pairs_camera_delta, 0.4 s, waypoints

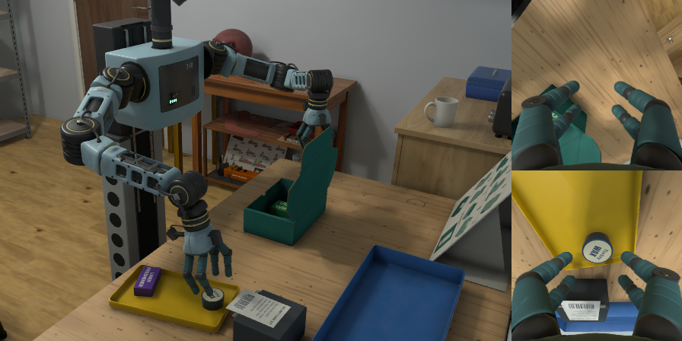R -98 246 1196, 21 93 28, 48 -36 80, 62, tips 19 -39 131, 19 39 131, -19 39 131, -19 -39 131. L 192 -78 1732, -2 91 42, 93 -13 33, 44, tips 19 30 131, 19 -30 132, -19 -30 131, -19 30 131. Base. Camera 798, 3 -91 -42

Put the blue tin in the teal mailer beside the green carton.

R: position x=+0 y=+42 z=+21 rotation rx=+0.3 ry=-0.6 rz=+0.2 grip=+2 thumb thumb_x=+0 thumb_y=+0 thumb_z=+0 index index_x=+0 index_y=+1 index_z=+0 middle middle_x=+0 middle_y=+1 middle_z=+0 ring ring_x=+0 ring_y=-1 ring_z=+0 | L: position x=+0 y=+0 z=+0 rotation rx=-0.1 ry=+0.0 rz=+0.1 grip=+1 thumb thumb_x=+0 thumb_y=+0 thumb_z=+0 index index_x=+0 index_y=+0 index_z=+0 middle middle_x=+0 middle_y=+0 middle_z=+0 ring ring_x=+0 ring_y=+0 ring_z=+0 | base forward=+0 left=+0 turn_left=+0.0
